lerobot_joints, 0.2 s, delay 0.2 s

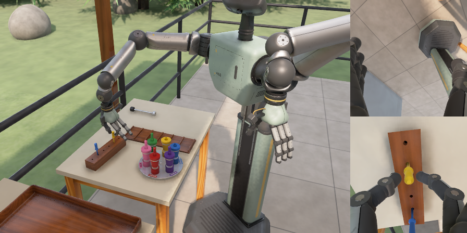R joints 98 34 -127 75 -67 16 11, 579 -327 114, -11 -6 -99, -50 87 0, 21, tips 0 -20 145, 23 102 129, 0 19 147, -23 102 130. L joints 15 137 -6 125 -70 43 -146, 336 448 437, 0 0 -100, 0 -100 0, 126, tips 0 76 145, 23 -74 147, 0 -74 147, -23 -74 147. Torso joints 791. Base. Camera 974 967 974, -44 -74 -50, -86 50 1
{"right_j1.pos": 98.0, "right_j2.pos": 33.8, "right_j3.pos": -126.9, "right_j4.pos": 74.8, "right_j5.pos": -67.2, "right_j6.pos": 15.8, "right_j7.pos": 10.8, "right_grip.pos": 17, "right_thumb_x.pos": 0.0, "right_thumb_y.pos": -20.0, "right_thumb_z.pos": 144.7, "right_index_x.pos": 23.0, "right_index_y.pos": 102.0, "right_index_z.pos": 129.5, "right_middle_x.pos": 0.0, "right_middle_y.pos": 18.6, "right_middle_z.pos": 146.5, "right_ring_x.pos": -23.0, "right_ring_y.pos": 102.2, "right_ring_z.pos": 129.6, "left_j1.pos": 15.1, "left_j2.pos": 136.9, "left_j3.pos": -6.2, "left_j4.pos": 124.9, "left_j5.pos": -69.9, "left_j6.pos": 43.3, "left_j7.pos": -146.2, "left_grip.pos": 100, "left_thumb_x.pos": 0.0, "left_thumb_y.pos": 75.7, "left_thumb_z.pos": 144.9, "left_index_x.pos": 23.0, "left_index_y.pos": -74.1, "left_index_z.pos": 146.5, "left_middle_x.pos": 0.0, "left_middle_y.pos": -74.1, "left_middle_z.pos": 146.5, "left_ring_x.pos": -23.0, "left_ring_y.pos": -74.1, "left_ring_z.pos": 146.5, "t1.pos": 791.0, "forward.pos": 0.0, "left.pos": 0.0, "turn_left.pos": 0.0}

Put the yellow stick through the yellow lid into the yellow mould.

{"right_j1.pos": 98.0, "right_j2.pos": 33.9, "right_j3.pos": -126.9, "right_j4.pos": 74.9, "right_j5.pos": -67.2, "right_j6.pos": 15.8, "right_j7.pos": 10.8, "right_grip.pos": 5, "right_thumb_x.pos": 0.0, "right_thumb_y.pos": -12.5, "right_thumb_z.pos": 145.0, "right_index_x.pos": 23.0, "right_index_y.pos": 101.9, "right_index_z.pos": 129.4, "right_middle_x.pos": 0.0, "right_middle_y.pos": 10.8, "right_middle_z.pos": 146.5, "right_ring_x.pos": -23.0, "right_ring_y.pos": 102.2, "right_ring_z.pos": 129.6, "left_j1.pos": 15.2, "left_j2.pos": 136.9, "left_j3.pos": -6.2, "left_j4.pos": 125.0, "left_j5.pos": -69.9, "left_j6.pos": 43.3, "left_j7.pos": -146.2, "left_grip.pos": 100, "left_thumb_x.pos": 0.0, "left_thumb_y.pos": 75.7, "left_thumb_z.pos": 144.9, "left_index_x.pos": 23.0, "left_index_y.pos": -74.1, "left_index_z.pos": 146.5, "left_middle_x.pos": 0.0, "left_middle_y.pos": -74.1, "left_middle_z.pos": 146.5, "left_ring_x.pos": -23.0, "left_ring_y.pos": -74.1, "left_ring_z.pos": 146.5, "t1.pos": 791.0, "forward.pos": 0.0, "left.pos": 0.0, "turn_left.pos": 0.0}
